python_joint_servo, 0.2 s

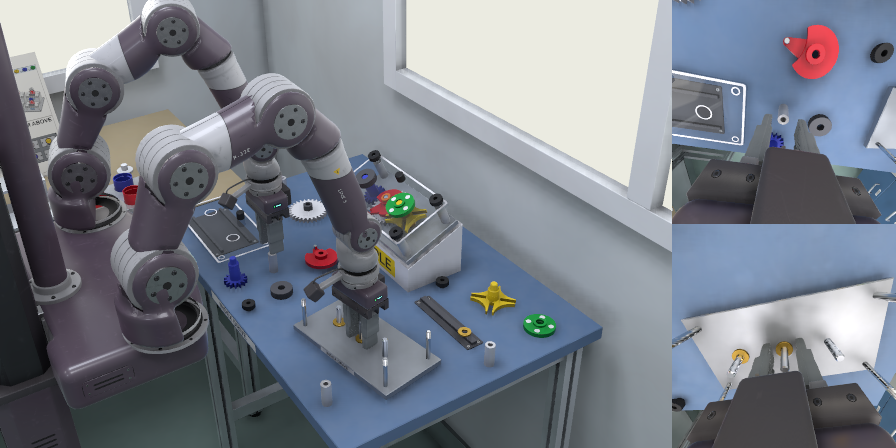R joints 2 21 42 98 0 19 -10, 400 -200 26, 1 0 -100, 16 -99 0, 34. L joints -17 20 26 112 1 20 15, 374 94 72, 1 -1 -100, -1 -100 1, 34. Torso joints 661. Base. Camera -193 -1194 998, 41 74 -54, 86 -51 -4
right.servo_j([0.029, 0.366, 0.731, 1.704, -0.009, 0.333, -0.182])
right.gripper.move(0.034)
left.servo_j([-0.289, 0.356, 0.462, 1.958, 0.016, 0.357, 0.266])
left.gripper.move(0.034)
torso.move(0.661)
base.move(0.000, 0.000, 0.000)

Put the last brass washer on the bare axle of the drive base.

right.servo_j([0.028, 0.344, 0.720, 1.716, -0.009, 0.354, -0.181])
